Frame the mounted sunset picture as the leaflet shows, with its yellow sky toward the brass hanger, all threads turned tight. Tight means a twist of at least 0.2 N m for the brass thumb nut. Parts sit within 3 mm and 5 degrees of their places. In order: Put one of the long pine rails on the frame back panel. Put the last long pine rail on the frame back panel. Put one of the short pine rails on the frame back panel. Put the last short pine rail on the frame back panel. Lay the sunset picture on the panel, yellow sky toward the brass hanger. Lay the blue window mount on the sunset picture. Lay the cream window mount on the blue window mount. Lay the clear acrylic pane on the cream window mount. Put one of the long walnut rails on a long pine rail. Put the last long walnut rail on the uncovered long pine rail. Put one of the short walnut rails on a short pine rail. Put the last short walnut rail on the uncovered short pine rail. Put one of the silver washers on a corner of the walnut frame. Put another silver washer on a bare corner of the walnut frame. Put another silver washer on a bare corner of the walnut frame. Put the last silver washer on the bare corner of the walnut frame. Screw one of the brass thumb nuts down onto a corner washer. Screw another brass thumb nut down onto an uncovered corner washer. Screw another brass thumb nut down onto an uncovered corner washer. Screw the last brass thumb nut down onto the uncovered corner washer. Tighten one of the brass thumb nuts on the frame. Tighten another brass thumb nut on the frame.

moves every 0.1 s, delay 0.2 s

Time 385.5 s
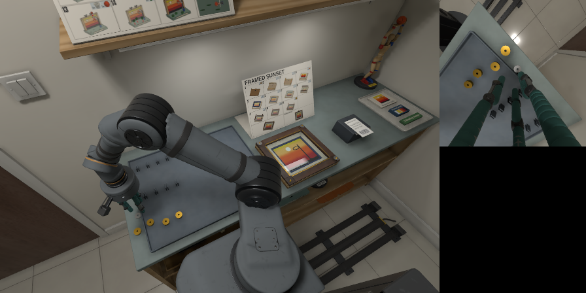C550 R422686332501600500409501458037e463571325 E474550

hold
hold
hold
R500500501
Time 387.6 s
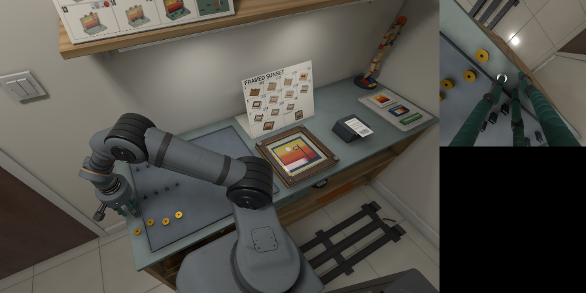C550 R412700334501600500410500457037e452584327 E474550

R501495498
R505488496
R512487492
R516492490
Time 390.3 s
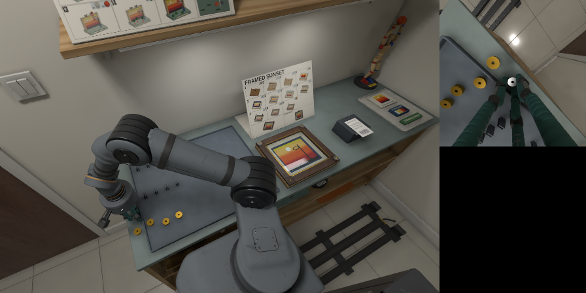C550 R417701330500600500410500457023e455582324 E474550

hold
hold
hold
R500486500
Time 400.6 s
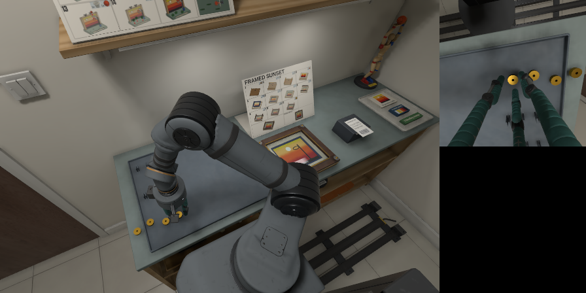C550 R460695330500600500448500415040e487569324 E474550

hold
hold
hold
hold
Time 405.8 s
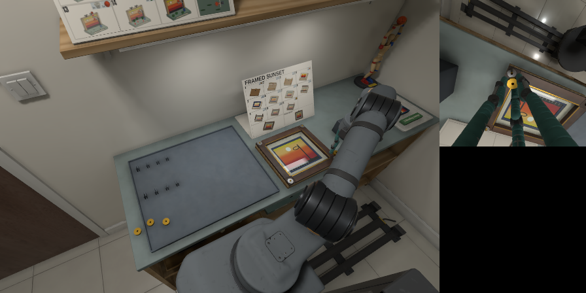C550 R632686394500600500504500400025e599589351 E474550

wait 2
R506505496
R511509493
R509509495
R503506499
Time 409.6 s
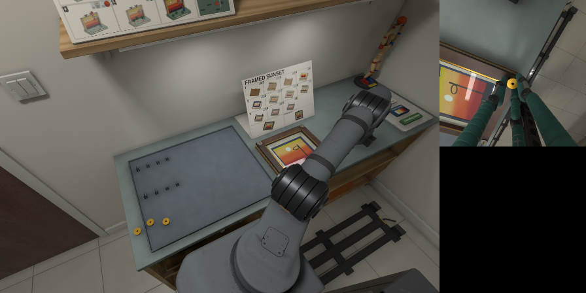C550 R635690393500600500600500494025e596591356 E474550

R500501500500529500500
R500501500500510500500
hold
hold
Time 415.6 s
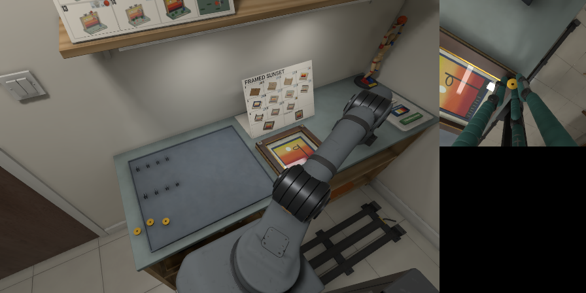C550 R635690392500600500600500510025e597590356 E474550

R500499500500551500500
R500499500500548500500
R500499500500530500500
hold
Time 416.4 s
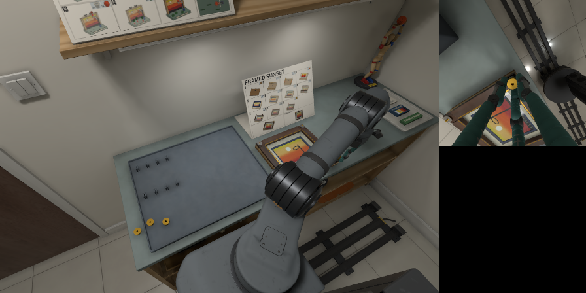C550 R635691392500600500558500419025e595592357 E474550

R500500500500496500500
R500501500500477500500
R500501500500457500500
R500500500500448500500
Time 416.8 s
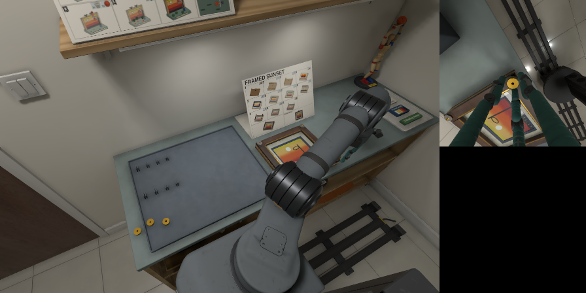C550 R636690393500600500560500420035e595592357 E474550

R499500500499446500500
R499500500500445500500
R500500500500446500500
R501500499500446500500
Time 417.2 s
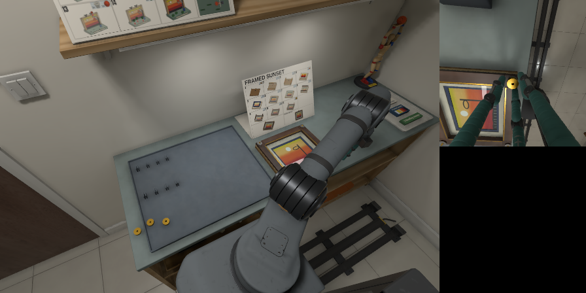C550 R635690393500600500598500480035e596591356 E474550

R500500500500446500500
R500500500500446500500
R500500500500446500500
R500500500500446501500
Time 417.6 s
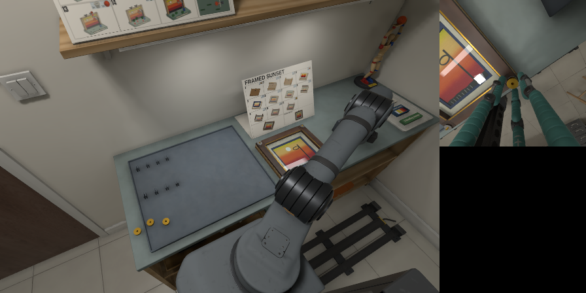C550 R635690392500600500581500559035e598590356 E474550

R500500500500446501500
R500500500500446500500
R500500500500446500500
R500500500500446500500e505502495
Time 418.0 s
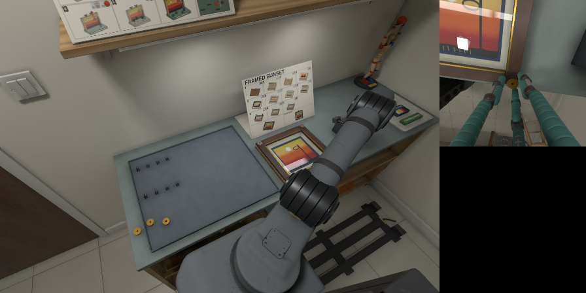C550 R635690393500600500512500599035e599590355 E474550

R500500500500447500500
R500500499500447500500
R500500500500446500500
R500500501500446501500
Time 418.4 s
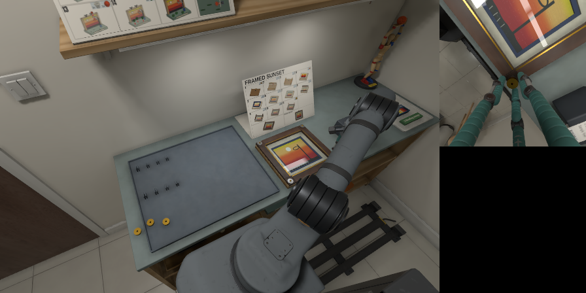C550 R635690393500600500435500576035e600590353 E474550

R500500500500446501500
R500500499500446500500
R499500500500446500500
R500500500500446500500
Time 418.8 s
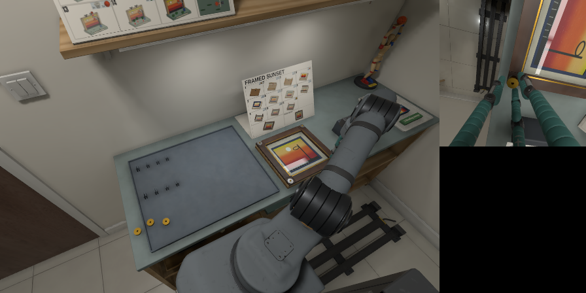C550 R636690393500600500400500505035e601591352 E474550

R500500500500446500500
R500500500500446500500
R500500500500446500500e502505496
R500500500500446500500
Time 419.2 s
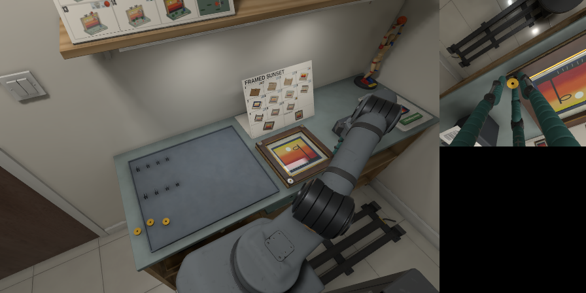C550 R635690393500600500429500430035e601591352 E474550

R501500500500450500487
R500500500500469500500
R500500500500493500500
R500500500500522500500
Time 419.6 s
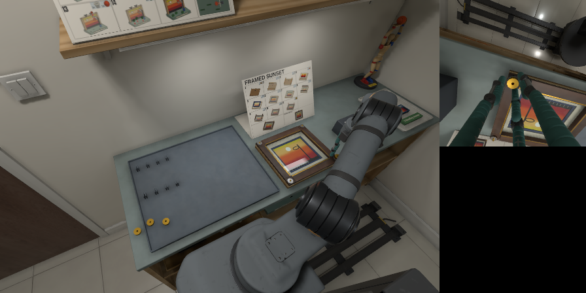C550 R635690393500600500501500400033e602593351 E474550

R500500500500544500500
R500500500500553500500
R500500500500554500496
R500500500500555500500
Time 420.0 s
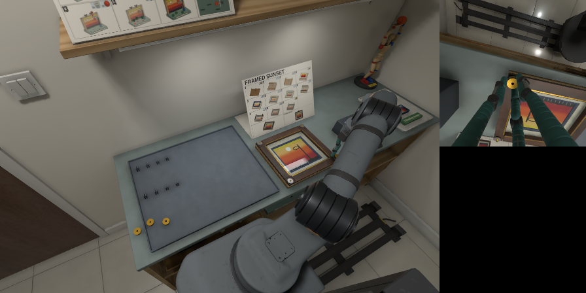C550 R635690393500600500476500403025e602592351 E474550

R500500500500555500500
R500500500500554500500e500500500
R500500500500554500500
R500500500500554500500
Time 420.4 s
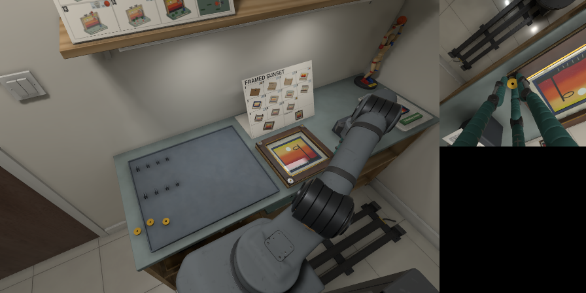C550 R635690392500600500412500452025e601591352 E474550

R500500500500554500500
R500500500500554500500
R500500500500554500500
R500500500500555500500
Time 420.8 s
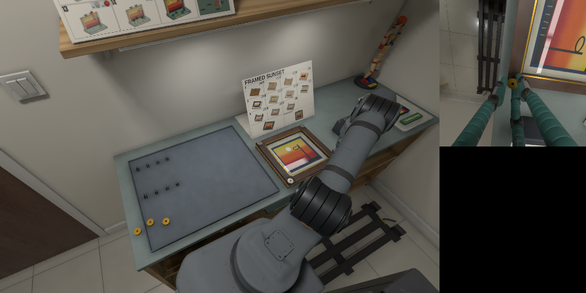C550 R635690392500600500405500531025e601590352 E474550

R500500500500555500500
R500499500500554500500
R500499500500554500500
R500499500500554500500e500499499
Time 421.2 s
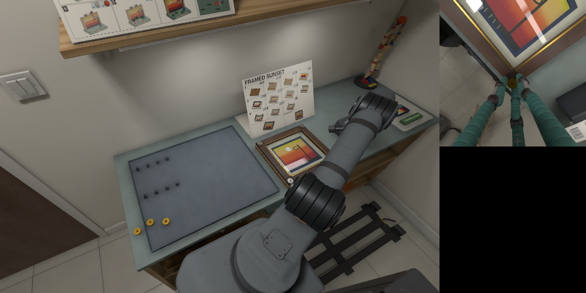C550 R635690392500600500459500591025e600590354 E474550

R500499500500554500500
R500499500500554500500
R500499500500554500500
R500499500500554500500
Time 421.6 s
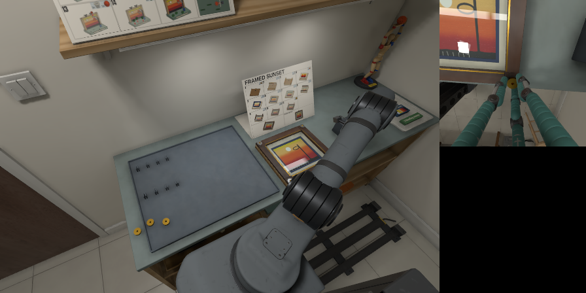C550 R635690393500600500539500592025e599590355 E474550

R500499500500554500500
R500499500500554500500
R500499500500555500500
R500499500500555500500
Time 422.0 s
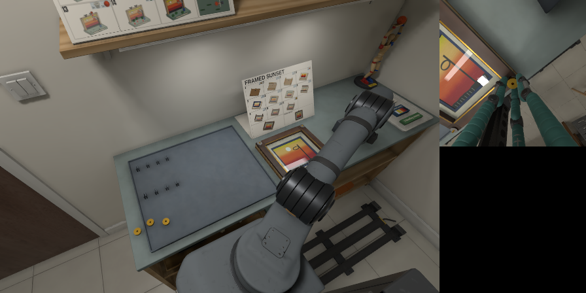C550 R635690392499600500594501534025e598590355 E474550

R500499500500554500500
R500499500500554500500
R500499500499550500500e498502501
R500499500499531500500
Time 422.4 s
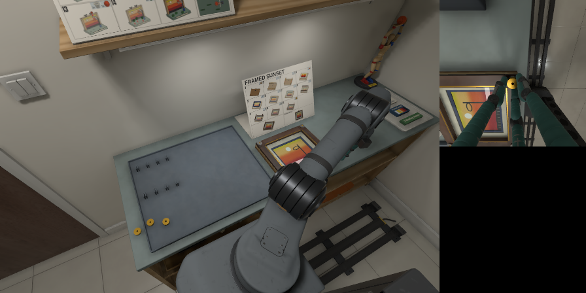C550 R635690392500600500589501454025e596591356 E474550

R500499500500511500500
hold
hold
hold
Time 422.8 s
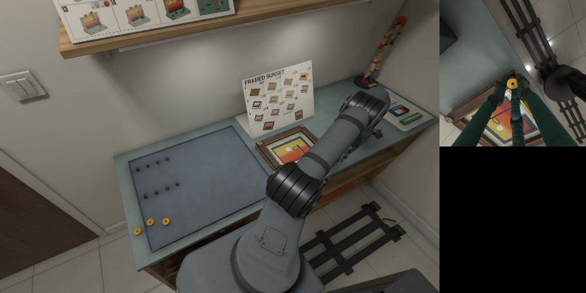C550 R635690392500600500557500418025e595592357 E474550

hold
hold
R501498500
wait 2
R501498500500500500510
R501498500500496500500
R500499500500477500500
R499501500500457500500
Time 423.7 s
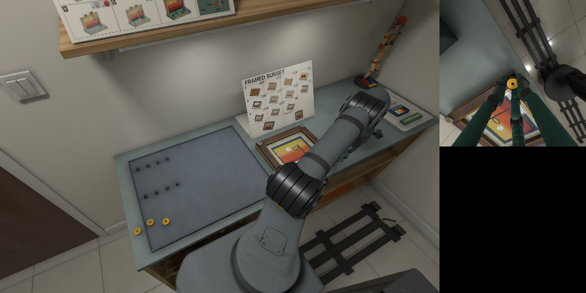C550 R635690392500600500557500418027e596592357 E474550

R499501500500448500500
R499500500500446500500
R500500500500446500500
R500500500500446500500
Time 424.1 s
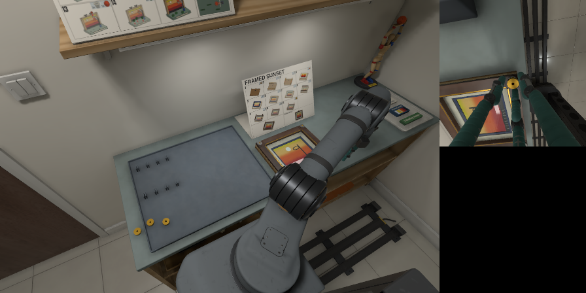C550 R636690393500600500591500459035e596591356 E474550

R500500500500446500500
R500500500500446500500
R500500500500446500500
R500500500500446501500
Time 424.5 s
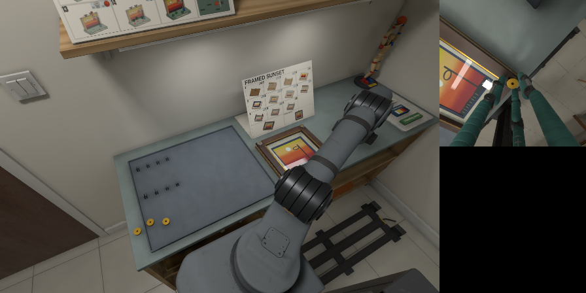C550 R635690393500600500592500539035e597590356 E474550

R500500500500446501500
R500500500500446500500
R500500500500446500500
R500500500500446500500
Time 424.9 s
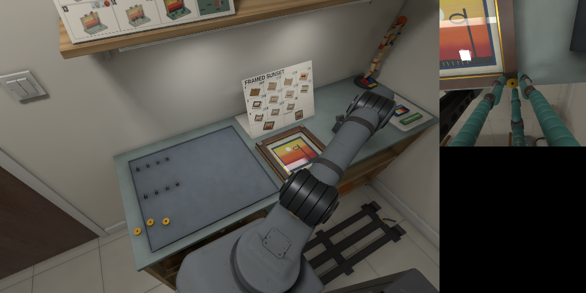C550 R636690393500600500534500594035e599590355 E474550

R500500500500446500500
R500500500500446500500e505502494
R500500500500446501500
R500500499500446501500
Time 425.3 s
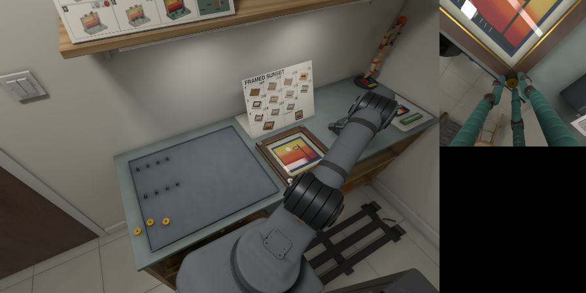C550 R635690393500600500454500589035e599590354 E474550

R500500500500446500500
R499500500500446500500
R500500499500447500500
R500500500500446500500
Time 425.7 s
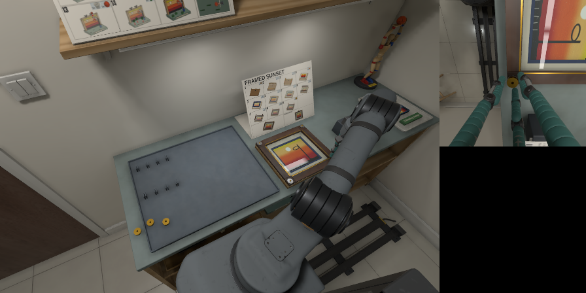C550 R635690393500600500404500526035e601591352 E474550

R500500500500446500500
R500500500500446500500
R500500500500446500500
R500500500499446500500
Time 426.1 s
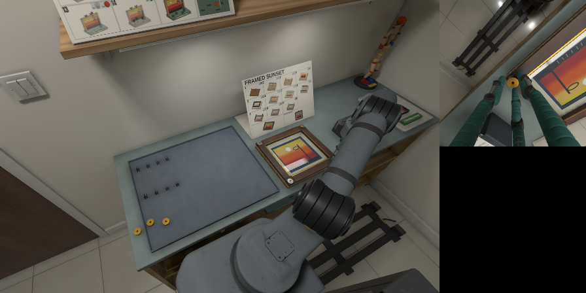C550 R636690393500600500415500448035e601591351 E474550

R500501500499446500500
R500500501500450500487e501504497
R500500500500469500500
R501500499500493500500
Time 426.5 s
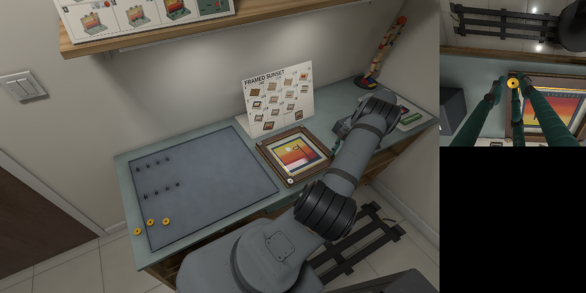C550 R635690393500600500481500402035e601592351 E474550

R500500500500522500500
R500500501500544500500
R500500501501553500500
R500500501500554500496
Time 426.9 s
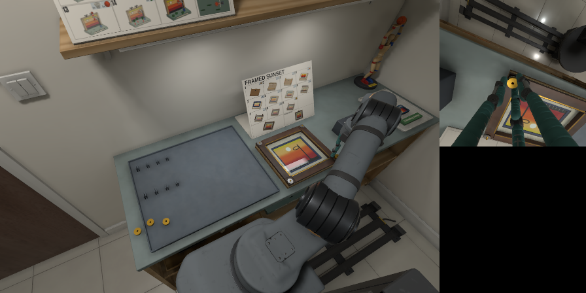C550 R635690392500600500494499400026e602593351 E474550

R500500501500554500500
R500500501500554500500
R500500501500554500500e500501500
R500500501500554500500
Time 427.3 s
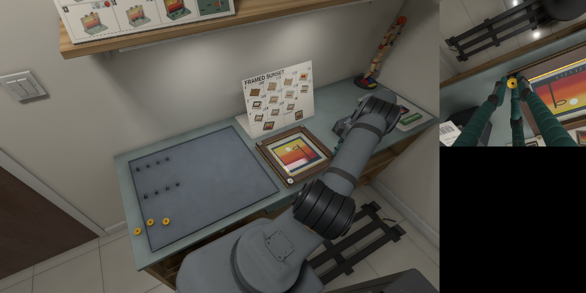C550 R635690393500600500423500436025e601592352 E474550

R501500500500554500500
R500500501500554500500
R500500501500554500500
R500500501500554500500
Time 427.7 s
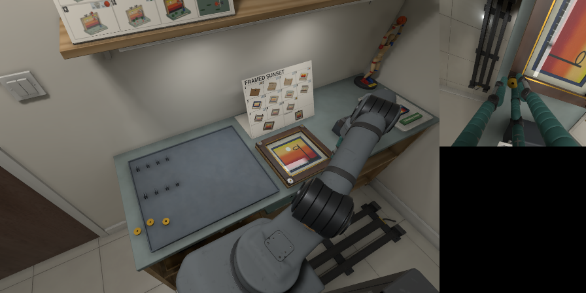C550 R635690393500600500401500513025e601591352 E474550

R500500500500554500500
R500500501500554500500
R500500501500554500500
R500500501500554499500
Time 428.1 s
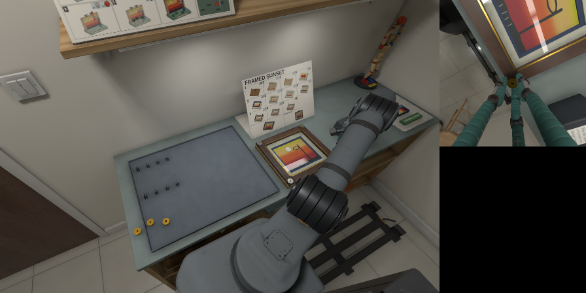C550 R635690393500600500442500581025e600590353 E474550

R500499501500554499500
R501499501500554500500e500500499
R501499500500554500500
R501499500500554500500
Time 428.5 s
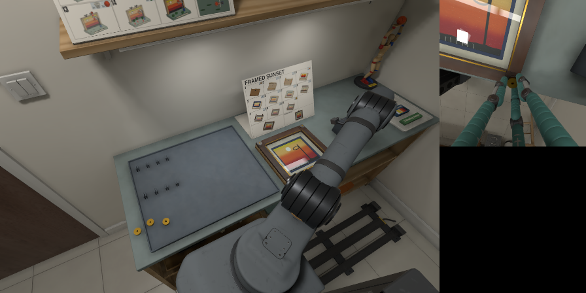C550 R635690393500600500520500598025e599590355 E474550

R500499500500554500500
R500499501500554499500
R500499500500554499500
R500499500500554500500
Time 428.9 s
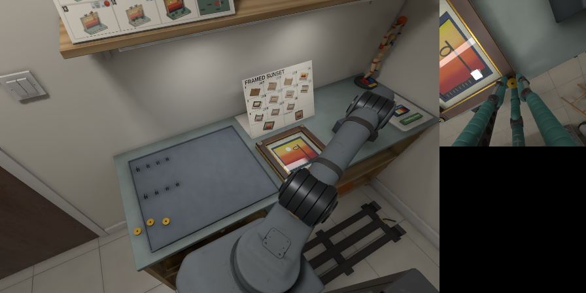C550 R636690392499600500585501552025e599590355 E474550

R501499500500554500500
R501499500500554500500
R500499500500554500500
R500499500500550500500e498501501
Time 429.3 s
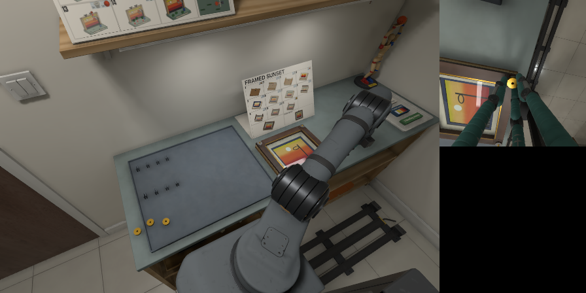C550 R635690392500600500596500473025e597591356 E474550

R500499500500531500500
R500499500500511500500
hold
hold
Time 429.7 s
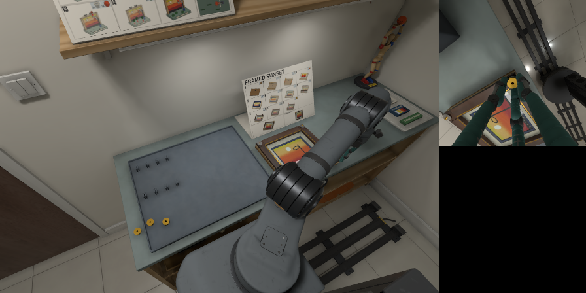C550 R635690392500600500558500419025e595592357 E474550

R500499500500499500510
R500499500500496500500
R500499500500478500500
R500499500500458500500
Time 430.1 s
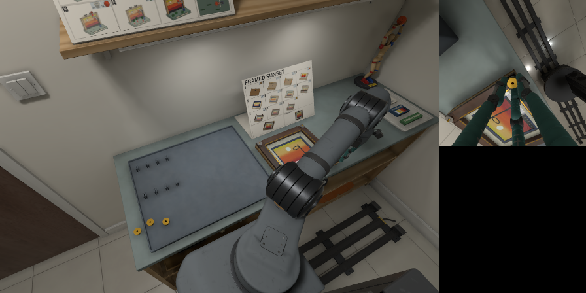C550 R635690392500600500558500418025e595592357 E474550

R500499500500450500500
R500499500500449500500
R500501500500448500500
R500501500500448500500
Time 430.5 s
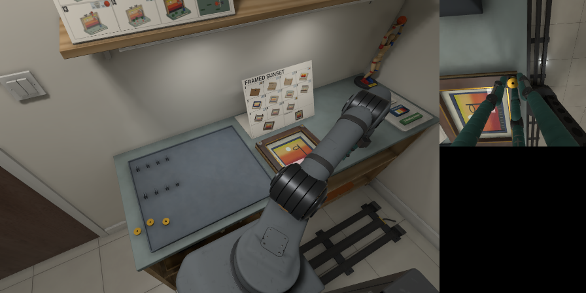C550 R636690393500600500594500466033e596591356 E474550

R500500500500449500500
R500500500500449500500
R500500500500448500500
R500500500500449500500
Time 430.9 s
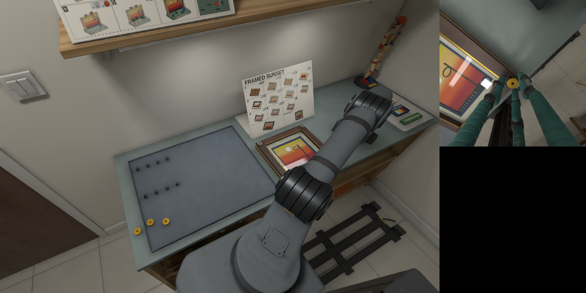C550 R636690393500600500590500543035e598590356 E474550

R500500500500449500500
R500500500500448500500
R500500500500449501500
R500500499500449501500e506502494
